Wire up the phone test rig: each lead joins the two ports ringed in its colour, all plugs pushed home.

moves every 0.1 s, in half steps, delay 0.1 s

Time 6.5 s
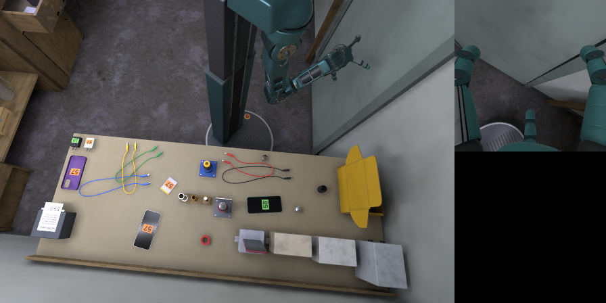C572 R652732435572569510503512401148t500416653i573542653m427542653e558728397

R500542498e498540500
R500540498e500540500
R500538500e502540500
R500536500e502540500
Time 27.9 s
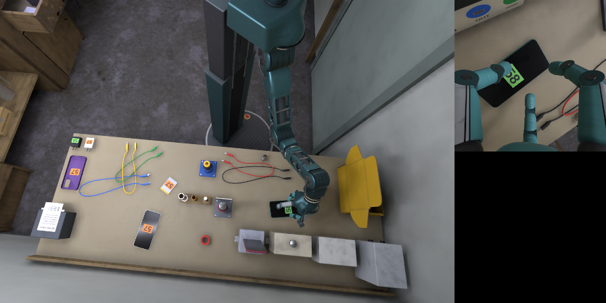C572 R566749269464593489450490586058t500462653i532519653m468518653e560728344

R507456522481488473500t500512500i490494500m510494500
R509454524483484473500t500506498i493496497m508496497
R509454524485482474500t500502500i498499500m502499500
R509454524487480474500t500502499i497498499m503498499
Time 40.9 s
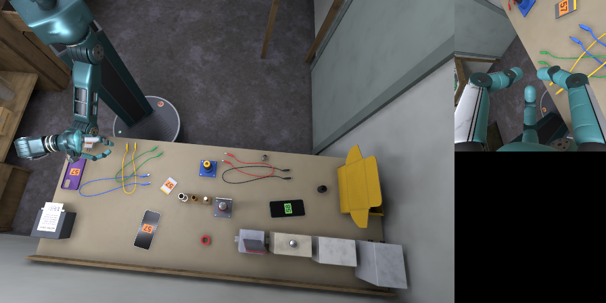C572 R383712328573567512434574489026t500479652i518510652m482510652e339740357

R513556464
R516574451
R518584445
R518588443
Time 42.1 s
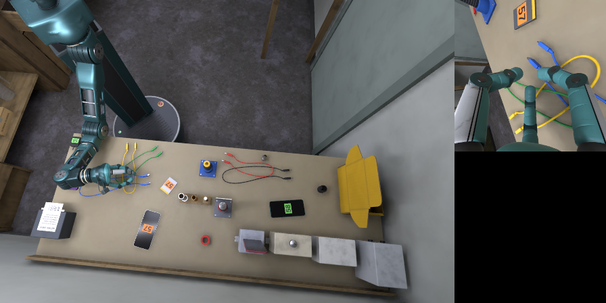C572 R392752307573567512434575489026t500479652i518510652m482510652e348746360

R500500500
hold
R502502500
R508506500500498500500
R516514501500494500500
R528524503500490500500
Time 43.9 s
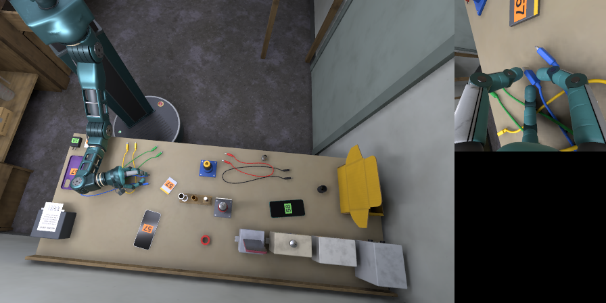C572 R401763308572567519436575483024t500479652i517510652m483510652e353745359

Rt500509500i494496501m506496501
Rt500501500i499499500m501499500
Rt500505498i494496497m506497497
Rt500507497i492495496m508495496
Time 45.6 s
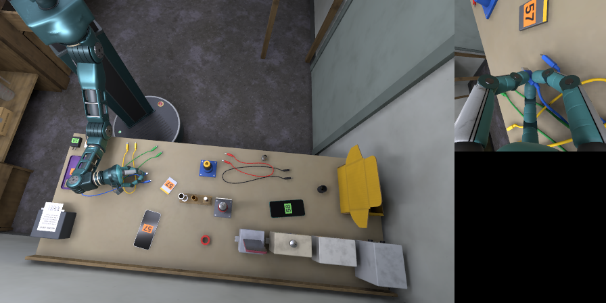C572 R401757308572567519435574483007t500489650i510506651m490506651e353745359

R510500504500502500500t500503499i493496496m507496496
R524500509500504500500t500504498i492495495m508495495
R545500516500508498500i491495495
R561500524502512496500
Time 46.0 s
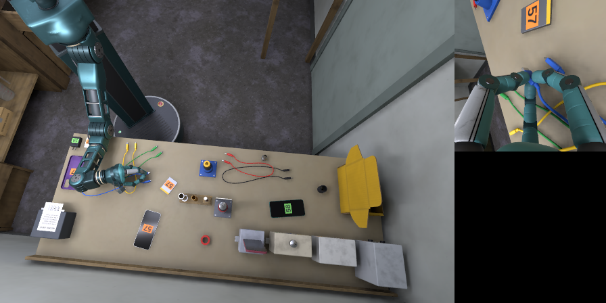C572 R405757309572567518435574484006t500490650i510506651m490506651e354746360

R569500528502514496500m508495496
R571500526502516496500
R569500524502520496500
R565502524502522496500
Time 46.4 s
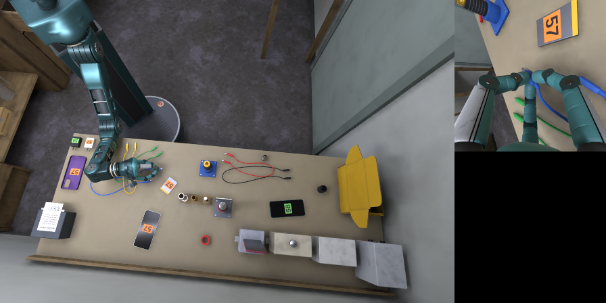C572 R419757315576565510436576493006t500490650i510506651m490506651e360754368

R563504522500528498500
R563504522500534500500
R565502522500538500500
R500498496500502500500
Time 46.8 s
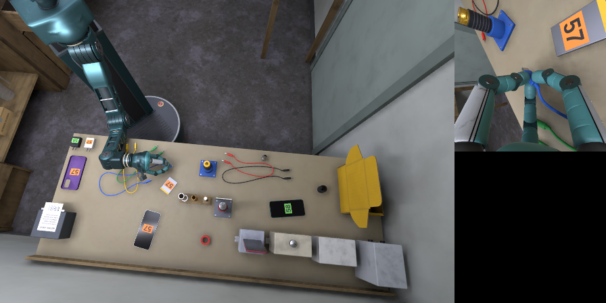C572 R430757318577564499436577503006t500490650i510506651m490506651e365762378

hold
hold
hold
hold
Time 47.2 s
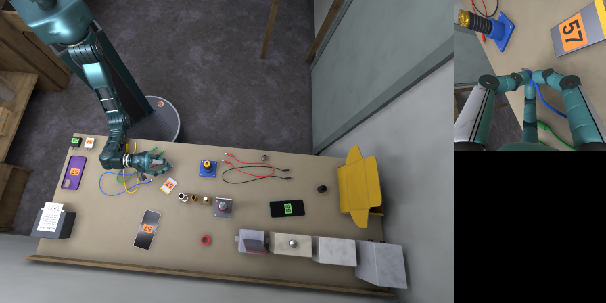C572 R430757318577564498436577503006t500490650i510506651m490506651e365762378

hold
Rt500503499
Rm509496495
hold
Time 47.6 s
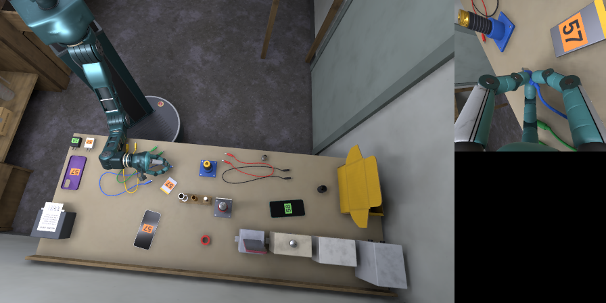C572 R430757318577564498436577503006t500490650i510506651m490506651e365762378

hold
hold
hold
Rm509496495
Rm509496495
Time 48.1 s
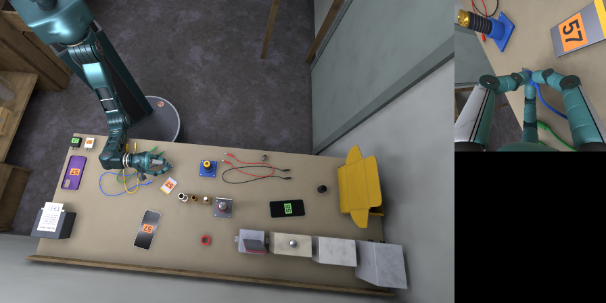C572 R430757318577564498436577503006t500490650i510506651m490506651e365762378

Rm509496495e500496502
R500502500i491496495m509496495e498488506
Ri491496495m509496495e498480510
Ri491496495m509496495e498476510
Ri491496495m509496495e498472510
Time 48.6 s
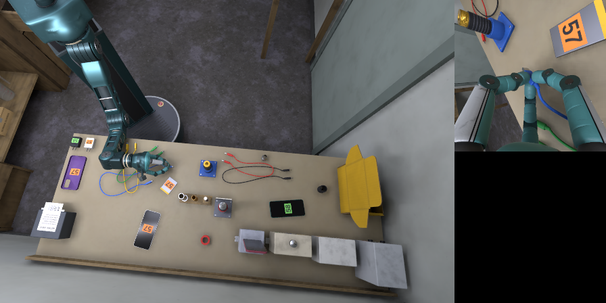C572 R430757318577564498436577503006t500490650i510506651m490506651e365759379

R500500500i491496495m509496495e498470510
Ri491496495m509496495e498470510
R500500500i491496495m509496495e498476508
R500498500i491496495m509496495e498482506
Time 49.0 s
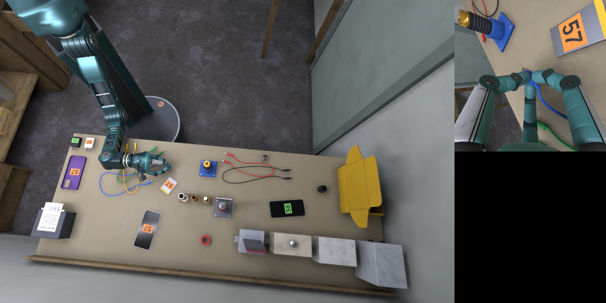C572 R430757318577564498436577503006t500490650i510506651m490506651e365753382

Ri491496495m509496495e500488502
Ri491496495m509496495
Ri491496495m509496495
Ri491496495m509496495
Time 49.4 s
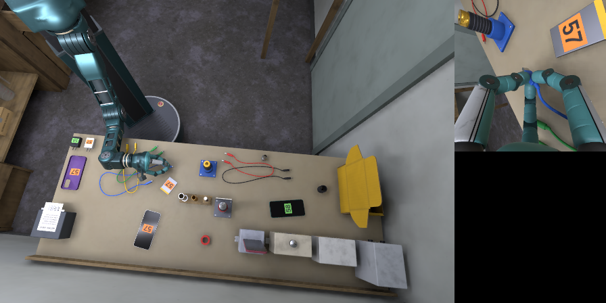C572 R430757318577564498436577503006t500490650i510506651m490506651e365750382

Ri491496495m509496495
Ri491496495m509497495
R502500502i491496495m509497495
R508500504498504498500i491496495m509497495
R518502507498510498500i491496495m509497495
R530504511500516496500i490496495m509497495
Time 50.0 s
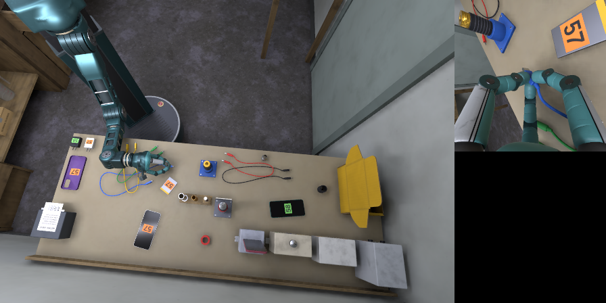C572 R431757318577564496437577504005t500490650i510506651m490506651e365751383

R543504515498522494500i490496495m509497495
R553506516498528492500i490496495m509497496
R553508518498530492500i490496495m509497496
R545514516498528496500i490496495m509497496
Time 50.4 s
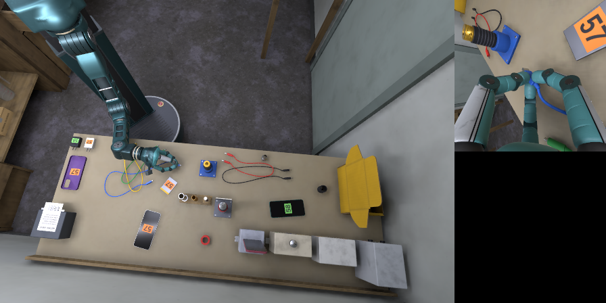C572 R441758321578560482442580514006t500490650i510506651m490506651e367755393

R532518513498524498500i491496495m509497495
R520516507500518498500i490496495m509497495
R510514504500510498500i490496495m509497495
R504514502500504500500i490496495m509497496
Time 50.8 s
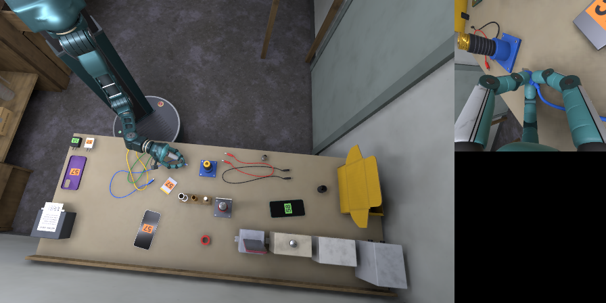C572 R447761323575559470446581523005t500490650i510506651m490506651e368758402

R502512502i490496495m509497496
R500506500i490496495m509497496
Ri490496495m510497496
Ri490496495m510497496
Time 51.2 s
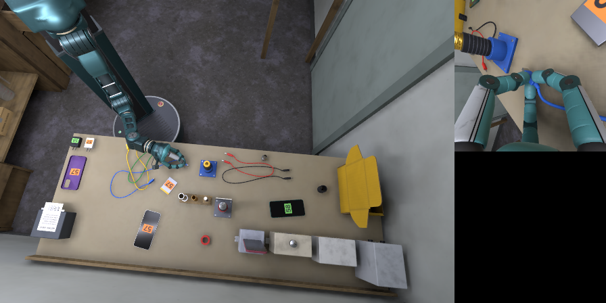C572 R447763323575559469446581523006t500490650i510506651m490506651e368759403

Ri490496495m510497495
Rt500502499i494498497m506498497
R500498500t500501500i499500500m501500500
Rt500499500i501500500m499500500
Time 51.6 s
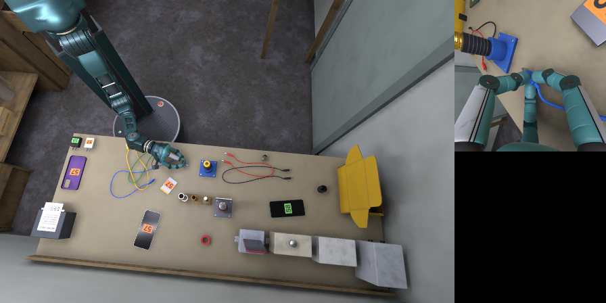C572 R447763323575559469446581523006t500490650i510506651m490506651e368759403

R500498500t500498500i501501500m499501500
Rt500497500i501501499m498501499
Rt500497500i502501499m498501499
Rt500494501i505503500m495503500
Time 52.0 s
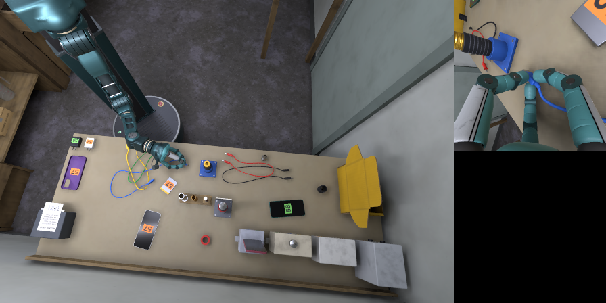C572 R447763323575559469446581523010t500488650i512507651m488507651e368759403

Rt500493501i505503501m495503501
Rt500494501
Rt500496501i502501501m497501501
Ri502501501
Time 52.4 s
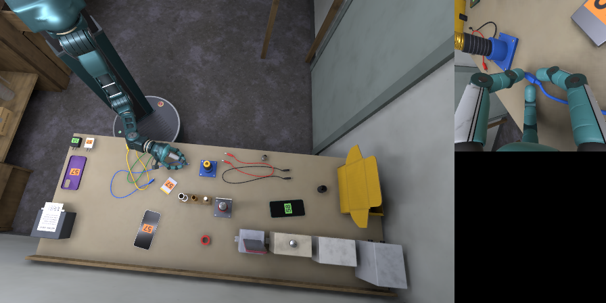C572 R447763323575559469446581523023t500480652i517510652m483510652e368759403

R500496500t500500501i499499500m501500500
R498484502t500504499i495497498m505497498
R490468498t500508497i490494495m510494496
R478454493500496502500t500500501i502501501m499501501
R465452485500488506500
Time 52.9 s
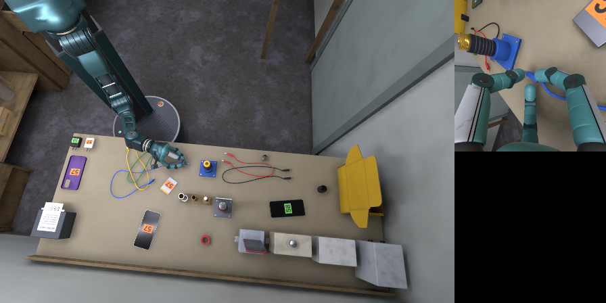C572 R446759323575559469446581523014t500484651i512507650m487507650e368759403

R457464475500478512500t500496502
R453478468501470516500
R449486464501466518500
R449488464501466518500
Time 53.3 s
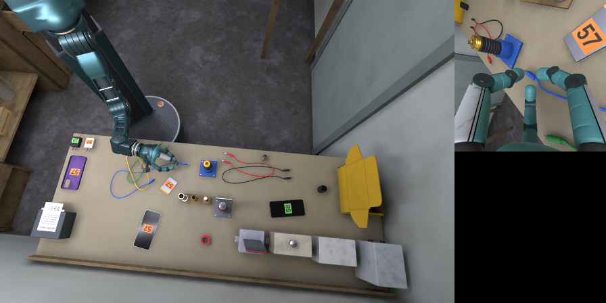C572 R438752319574565480437576514022t500481653i517510653m483510652e368754391

R449488466501466518500
R449490466501466518500
R449492466501466518500
R449496466501466518500
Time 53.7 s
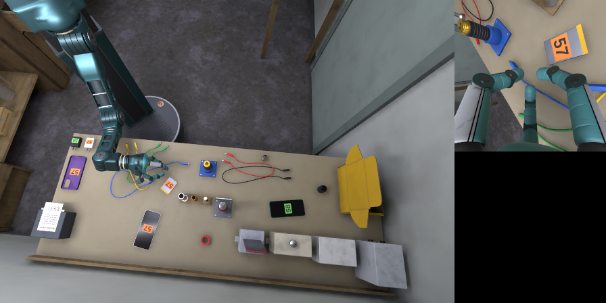C572 R427750311567574498426567497023t500481653i517510653m483510652e366744373

R449502466501468518500
R451506470501470516500
R459508475500474514500
R469508481498480512500
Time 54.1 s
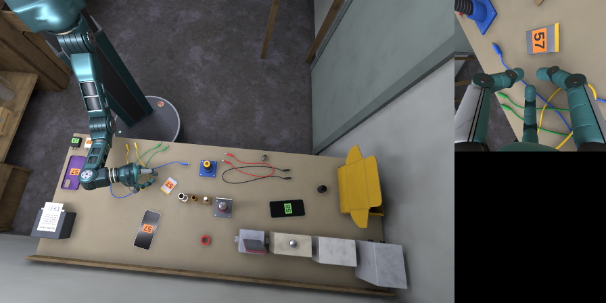C572 R415750305557581513422558478023t500481653i517510653m483510652e364729357

R480504489498486508500
R490502494
R496502498500498502500
hold
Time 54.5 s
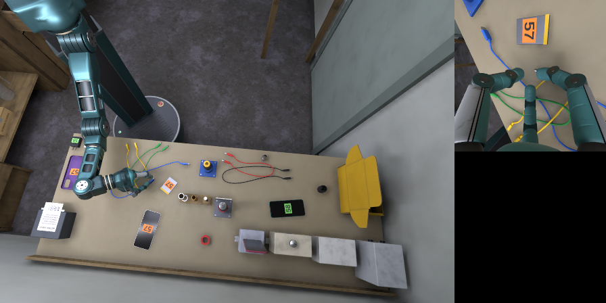C572 R410751302550584519421554469023t500481653i517510653m483510652e363720351

hold
R502512500
R504526500
R506538500
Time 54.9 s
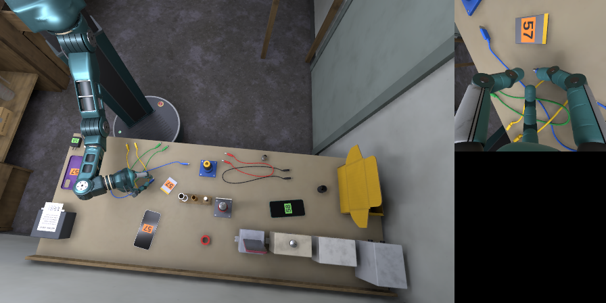C572 R410752302550585519421553469023t500481653i517510653m483510652e363720351

R506542500
R504536502
R504526502
R504520500
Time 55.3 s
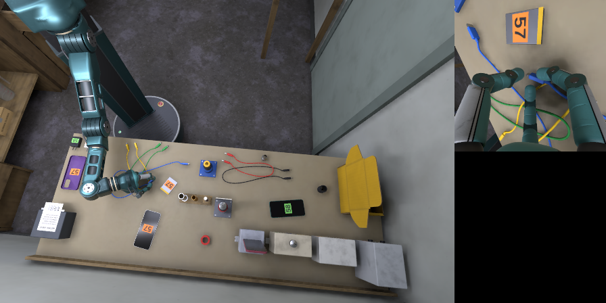C572 R411760302550585519421553469023t500481653i517510653m483510652e364721351

R502516500
R500510500
hold
hold
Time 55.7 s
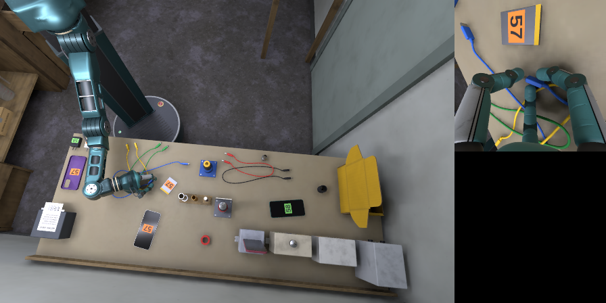C572 R412763302550585518421553469022t500481653i517510652m484509652e364721351

Rt500506500i496498501m503498501
hold
Rt500506499i496498500m503498500
Rt500504500i496498500m504498500
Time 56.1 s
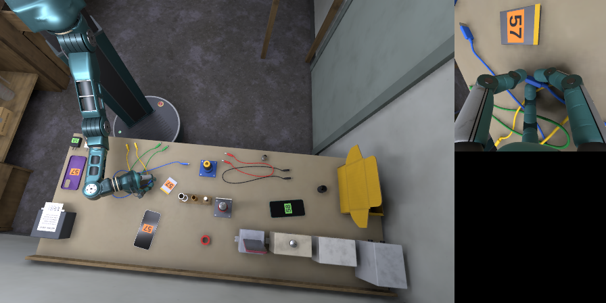C572 R411763302550585518421553469013t500485653i513507653m487508652e364721351

Rt500502499i498499499m502499499
Rt500505497i494497497m506497497
Rt500507496i493496495m507496496
Ri493496496
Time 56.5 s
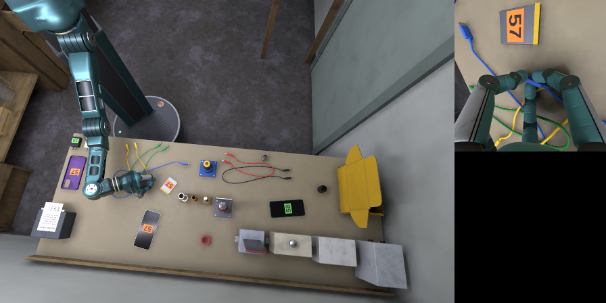C572 R411764302550585518421553469009t500488652i511506652m488507651e364721351

R500498500t500505498
R500488500i495497497
R500480502
R500474502t500502499i494497497m507496496
